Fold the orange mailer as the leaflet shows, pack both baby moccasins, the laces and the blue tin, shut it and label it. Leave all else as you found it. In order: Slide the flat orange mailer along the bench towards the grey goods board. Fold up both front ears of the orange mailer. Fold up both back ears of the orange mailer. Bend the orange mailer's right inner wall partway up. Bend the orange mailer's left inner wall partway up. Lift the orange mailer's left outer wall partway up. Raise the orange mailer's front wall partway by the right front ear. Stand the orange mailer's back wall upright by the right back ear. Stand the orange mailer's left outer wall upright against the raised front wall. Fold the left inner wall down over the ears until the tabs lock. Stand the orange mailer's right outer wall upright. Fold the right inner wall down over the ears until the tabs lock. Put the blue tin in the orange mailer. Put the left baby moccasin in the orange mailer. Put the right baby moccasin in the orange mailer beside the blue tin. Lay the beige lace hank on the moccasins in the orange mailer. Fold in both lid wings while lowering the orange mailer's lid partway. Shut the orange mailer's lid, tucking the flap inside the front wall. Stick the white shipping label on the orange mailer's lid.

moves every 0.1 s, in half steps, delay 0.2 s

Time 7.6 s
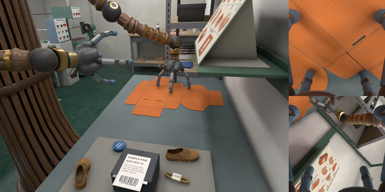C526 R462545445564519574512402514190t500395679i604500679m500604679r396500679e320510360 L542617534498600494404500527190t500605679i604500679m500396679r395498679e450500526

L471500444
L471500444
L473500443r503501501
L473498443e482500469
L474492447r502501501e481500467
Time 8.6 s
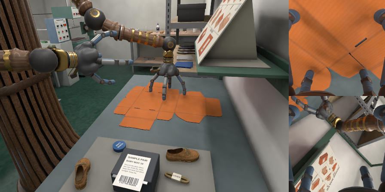C526 R462545445564519574512402514190t500395679i604500679m500604679r396500679e320510360 L529611505498600494404500527190t500604679i604500679m500396679r398500680e431507504

Lr498500500
hold
hold
hold
L498496504
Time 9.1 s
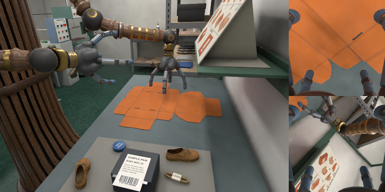C526 R462545445564519574512402514190t500395679i604500679m500604679r396500679e320510360 L530604506498600493404500527189t500604679i604500679m500396679r395500679e430507502

hold
hold
hold
R491498519500506500500e505492489 L485482516493506490500
R485498533500510500500e506482478 L471464531484512482500
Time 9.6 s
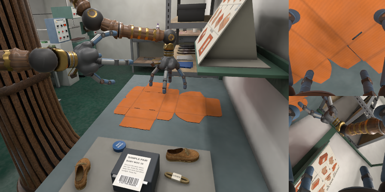C526 R462545445564519574512402514190t500395679i604500679m500604679r396500679e320510360 L530604506498600493404500527189t500604679i604500679m500396679r395500679e430507502

R484498529500508500500e507486482 L462456540479514475500
Re507496492 L461452541478516474500e425546510
L462452543478516474500
R500500503 L464454542478516474500
L465454543478516474500
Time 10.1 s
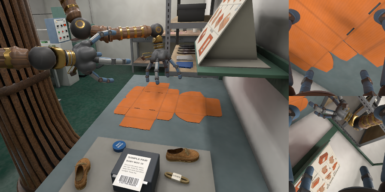C526 R460545449568519571513402513190t500395679i604500679m500604679r396500679e320507357 L522593514515596477410523536189t500604679i604500679m500396679r395500679e413518503

L465454543478518474500
L462454543478518474500e455528540
L462452543478516474500e460522537
L464452542477516475500e467518536
L465452543475518473500e476516535
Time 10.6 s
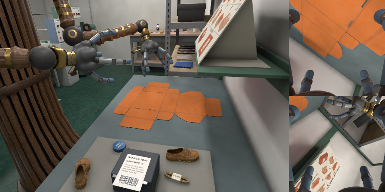C526 R460545449568519571513402513190t500395679i604500679m500604679r396500679e320507357 L514580524533584456425552542189t500604679i604500679m500396679r395500679e396528513

L463454544477518472500e482512530
L464454542478516474500
L464454542478516474500
L464454542478518474500
L464454542477518472500e489512553
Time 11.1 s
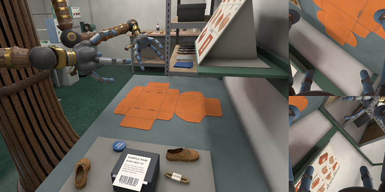C526 R460545449568519571513402513190t500395679i604500679m500604679r396500679e320507357 L505567534543563436448576539189t500604679i604500679m500396679r395500679e389532521

L464454542475518473500e472518577
L464454542477518475500e465518590
L463454544478516474500e468512585
L464454542477516472500
R498498501 L467454539477516472500
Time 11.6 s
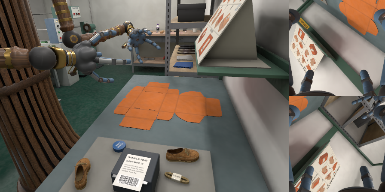C526 R460545449568519571513402513190t500395679i604500679m500604679r396500679e320507357 L496553544544538418474592529189t500604679i604500679m500396679r395500679e384536537

L474468529483512480500
hold
hold
L497500500498500501500
hold
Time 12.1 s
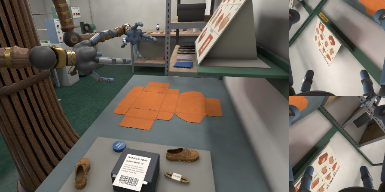C526 R460545450568519571513402514190t500395679i604500679m500604679r396500679e321507357 L490545551540519410492598518189t500604679i604500679m500396679r395500679e378537553

hold
hold
hold
L497500500
hold
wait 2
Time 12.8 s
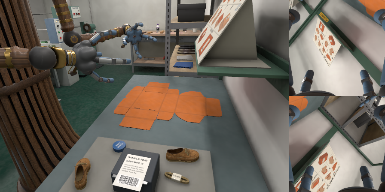C526 R460545450568519571513402513190t500395679i604500679m500604679r396500679e321507357 L490545551540519410492598517189t500604679i604500679m500396679r395500679e378537553

R498504501 L498504501
R498512501e501514502 L498512501e498514507
R498524501e503528498 L498524501e498530504
R497536500e503538498 L497536500e498540504
R497546500e499546506 L497546500e500542503
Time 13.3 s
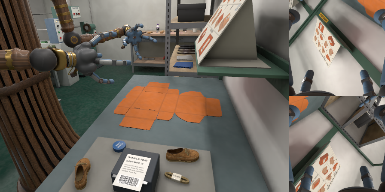C526 R460547450568519571513402513190t500395679i604500679m500604679r396500679e320509357 L490547551540519410492598517189t500604679i604500679m500396679r395500679e378538553

R497552500e497550512 L498552501e500542500
R498546501e499546508 L497546500e498540501
R497538502e501540502 L496538501e500540503
R497538502e503540498 L497538500e500540503
R498540501e503540498 L498540501e498540504
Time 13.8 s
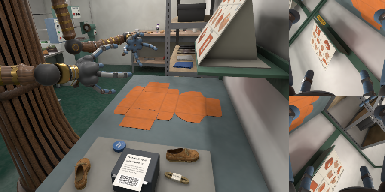C526 R460560450568519571513402513190t500395679i604500679m500604679r396500679e320521359 L490560551540519410492598517189t500604679i604500679m500396679r395500679e378549553

R500536500e503538498 L498536501e498540504
R498536501e503538498 L498536501e500540503
R496538501e502538499 L497538500e500540503
R497536500e502538499 L496536501e500540503
R498536501e502540499 L497536500e500540503
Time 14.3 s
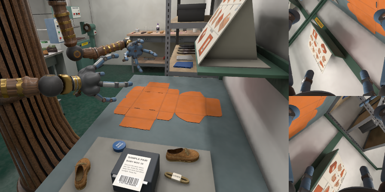C526 R460571450568519571513402513190t500395679i604500679m500604679r396500679e320532358 L490571551540519410492598517189t500604679i604500679m500396679r395500679e378560553

R498540501e503542500 L497540500e498540504
R498540501e503540500 L498540501e498540504
R498536501e503538498 L498536501e498540504
R498528501e506532488 L498528501e498540504
R497516500e506520488 L497516500e498530504
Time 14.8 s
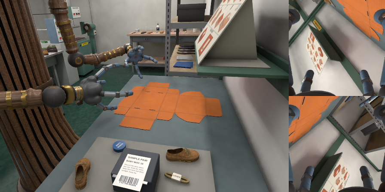C526 R460582450568519571513402513190t500395679i604500679m500604679r396500679e320543359 L490582551540519410492598517189t500604679i604500679m500396679r395500679e378571553

Re504508495
hold
hold
hold
R502522509e509510508 L495524494499500498500
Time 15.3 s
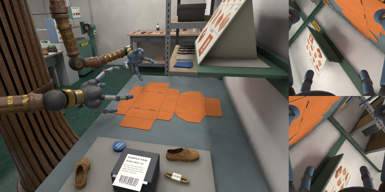C526 R460585450568519571513402513190t500395679i604500679m500604679r396500679e320547357 L490585551540519410492598517189t500604679i604500679m500396679r395500679e378577553

R503544515e509522523 L494544485
R504546512502500499500e506522525 L497544485
R501534504e507512512 L497532492
R497518502 L497518500
R497504502
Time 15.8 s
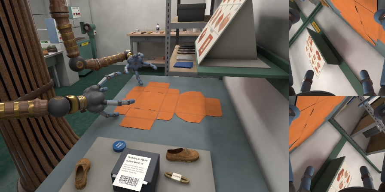C526 R461593452568518571513402513190t500395679i604500679m500605679r396500679e322551361 L489593549540518410493598516189t500604679i604500679m500396679r395500679e381577546

hold
Rt500497499 Lt500504499
R498500501t500496499 L499498498502498499500
R494500512500498500500 L506498488502492499500t500505499
R489498523t500495498 L512498476500488500500e522492429
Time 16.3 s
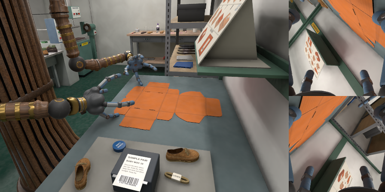C526 R461595452568518571513402513187t500398680i604500679m500605679r396500679e322552361 L489595549540518410493598517187t500602680i604500679m500396679r395500679e381577546

R492498523500498500500t500495498 L507500475500492500500t500505499e511494445
R496500518t500495498 L497498482500496500500t500505498e504496468
R498500514t500495499 L496490488e496498488
Rt500495499 L497482490e493500500
Rt500495499 L496472491e491502504
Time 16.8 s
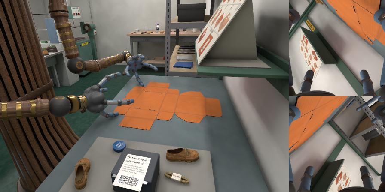C526 R460594455567519571512402515188t500397679i604500679m500605679r396500679e324551359 L491594544547520414493598518191t500606679i604500679m500396679r395500679e384575532

L495462489t500497501
Rt500494499 L493458480t500495502
L491456472t500494503
R499502508 L489458458t500492503e492496469
L487464445t500493502e486494461
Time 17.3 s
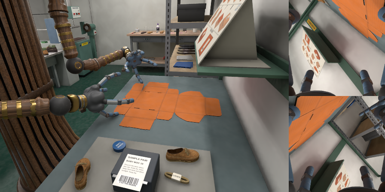C526 R460594456567520571512402516189t500396679i604500679m500605679r396500679e325550358 L490585542547521414493598520196t500611677i604500679m500396679r395500679e383575530

R498502504t500495498 L485478436t500496501e493488440
R497504500t500495498 L484492435t500502500e497484428
L483506433t500508499e494480428
L483516433t500514497e489478431
Rt500493498 L486528433t500520496
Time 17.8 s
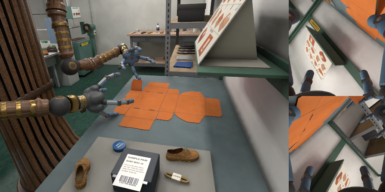C526 R460595455567519572512402515188t500397679i604500679m500605679r396500679e324550359 L486578528547521414492598519176t500590682i604500679m500396679r395500679e381573517

L488538439t500525494
L488546454t500528493
Rt500492497 L488542464t500511496
R498500504 L489536475t500504498
Rt500491497 L493522490t500499500
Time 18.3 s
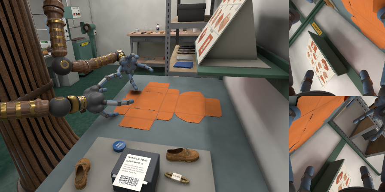C526 R460594455567519572513402514188t500397679i604500679m500605679r396500679e324551360 L482587512547519414492598517196t500612677i604500679m500396679r395500679e377567500

L502484513t500500499
L510450537t500502499e500520544
L516446563t500499500e498534578
L517462574t500497501e508532586
L518494571t500495502e513524575
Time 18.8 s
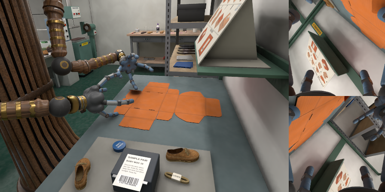C526 R460594455567519572512402514189t500396679i604500679m500605679r396500679e323551360 L483584515546519414492598517195t500610677i604500679m500396679r395500679e376568502

L515526558
Rt500492498 L507558530
R498502504 L498574504
R499502508 L493550488
R501500512 L493518483
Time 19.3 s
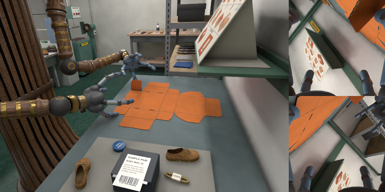C526 R460594455567519572512402514189t500396679i604500679m500605679r396500679e323551360 L487590528546518413492598516191t500605679i604500679m500396679r395500679e378574519

R500492510 L495502486
R500482510 Lt500501500
R502472513
R502464516t500500501
R501456522t500505502
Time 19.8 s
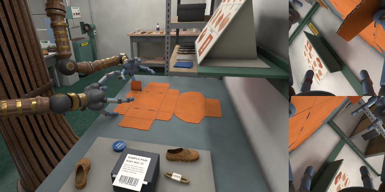C526 R460592456567520572513402515195t500387676i604500679m500605679r396500679e326549357 L486594526547519414492598518189t500604679i604500679m500396679r395500679e377573516

R505454531t500509503 Lt500502500
R509456543t500513504 L499500498
R511462556t500514504 L499500498
R513476568t500513504 L500502500
R514492574t500506502e533544538 L501502504
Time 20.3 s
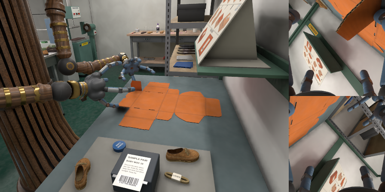C526 R462581461567522571513402517194t500390677i604500679m500605679r396500679e341536343 L486594526547520414493598519190t500605679i604500679m500396679r395500679e377573516

R516504573t500496500e515562551
R516514570t500489498 Lt500502499
R516524565t500483497 Lt500503499
R515532561t500479496
R513534552t500489497 Lt500503499
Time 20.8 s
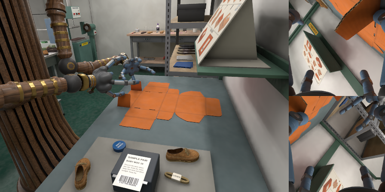C526 R466581479567519572513402514180t500405681i604500679m500605679r396500679e362536345 L486594527546519414492598518189t500603679i604500679m500396679r395500679e378573517

R508540541t500493498
R503536528 Lt500504499
R499522513t500499499 L501496504
R495482486t500501500e499488486 L512480526t500504499e502512540
R488448464t500499499e506454451 L528462549t500503499e504518574
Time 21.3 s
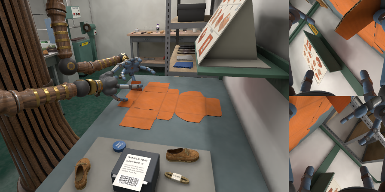C526 R470590490567518572512402513193t500391678i604500679m500605679r396500679e365548358 L486594527546519413492598517189t500604679i604500679m500396679r395500679e378573517

R482444441t500501500 L546456548t500499500e507518594
R479462431t500503501 L556460533t500497501e504514604
R487484428t500503501e428486473 L556472516
R494500430t500503501e415510496 L553480501
R502508429e397536521 L549486496
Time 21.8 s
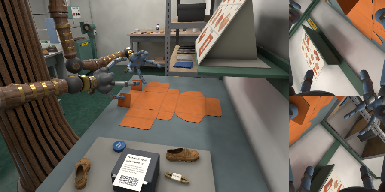C526 R466581477567519572513402514192t500393678i604500679m500605679r396500679e360539347 L498585536545519413491598517191t500605679i604500679m500396679r395500679e379577537

R522510422e400552543 L528490497
R545514420e436552552 L507496500
R570510434e494540542
R589508445e540528530
R596506455e559520523
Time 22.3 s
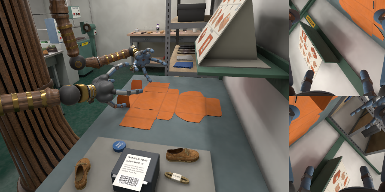C526 R473583456567518572512402513190t500395679i604500679m500605679r396500679e338547353 L506583536546519413492598517190t500605679i604500679m500396679r395500679e379577555

R594506456e565516521
R592506457e570512521
R591506455e573508521
R592508457e577504523
R586514462e576502526
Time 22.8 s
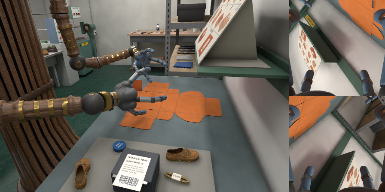C526 R499586442566518573512402513190t500395679i604500679m500605679r396500679e352553360 L506583536546519413492598517190t500605679i604500679m500396679r395500679e379577554

R559534482e555510534
R530550500e531518539 L498498501
R509536508
hold
hold
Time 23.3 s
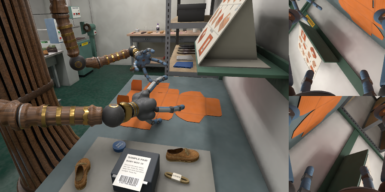C526 R515594436566518573512402513189t500396679i604500679m500604679r396500679e368555369 L506583536546519413492598517190t500605679i604500679m500396679r395500679e379577554

Rt500497499
hold
Rt500496499
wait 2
Rt500495499 L497500500
L498500497
Rt500495499 L498500497498500501500
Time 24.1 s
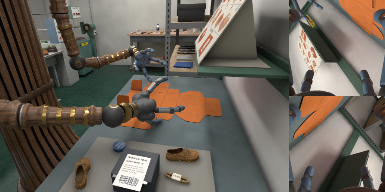C526 R515595436567518572512402513188t500397679i604500679m500605679r396500679e368556370 L506583536546519413492598517190t500605679i604500679m500396679r395500679e379577554

Rt500494498 L498502497
L498504497
L498504494498500501500
Rt500494498 L498502494
L498502494498500501500
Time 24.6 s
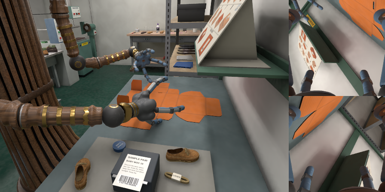C526 R515594436567518572512402513188t500397679i604500679m500605679r396500679e368556370 L506584535546518413491598516190t500605679i604500679m500396679r395500679e379577553

Rt500493498 L497504492
L498504491497500500500
L501504492
L500504490498500501500
Rt500493498 L500504490497500502500
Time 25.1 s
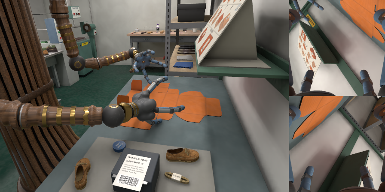C526 R516594436567518572512402513188t500396679i604500679m500605679r396500679e368556370 L506585533546517413490599514190t500605679i604500679m500396679r395500679e379577551

L500504490
Rt500492497 L502504489498500501500
L502504486497500502500e505500496
L503502488e507500492
L505502486496500501500e508500491
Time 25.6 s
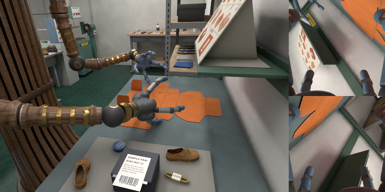C526 R516594436567518572512402513189t500396679i604500679m500605679r396500679e368556370 L507586530546516413489599512190t500605679i604500679m500396679r395500679e379577550

L507502482e510500493
L507500482496500501500e510500493
L508498484e512498489
Rt500492497 L507498485497500500500e514498485
L507498490e515498487
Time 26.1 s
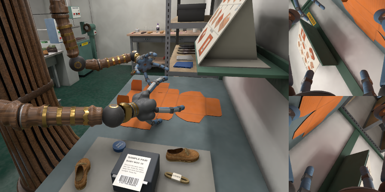C526 R516594436567518572512402513189t500396679i604500679m500605679r396500679e368556370 L509587526546513412488599509190t500605679i604500679m500396679r395500679e380577549

Rt500491498 L509496488497500500500e516498488
Rt500491498 L512496489e516498488
L512494489499500498500e519498489
L513494491499500498500e518498491
L514494492e520498493
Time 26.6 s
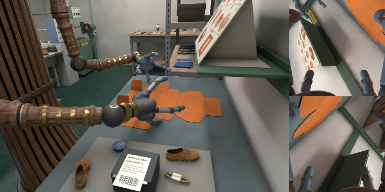C526 R516594436567518572512402513189t500396679i604500679m500605679r396500679e368556370 L512587523546511412488599506190t500605679i604500679m500396679r395500679e383577547

Rt500491497 L515494494497500500500e519498496
L515492494e519496496
L515490497e519496496
L515490497500500497500e519496499
L514492499e518498501
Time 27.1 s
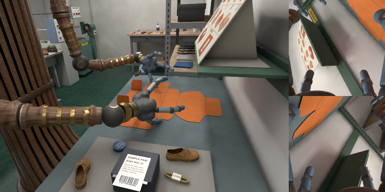C526 R516594436567518572512402513189t500396679i604500679m500605679r396500679e368556370 L516585520545509411489599505190t500605679i604500679m500396679r395500679e387576545

L516492501e520496503
Rt500491496 L517492503e520496503
L517492503502500499500e521496505
L515492504e519496506
L515492507502500499500e518496507
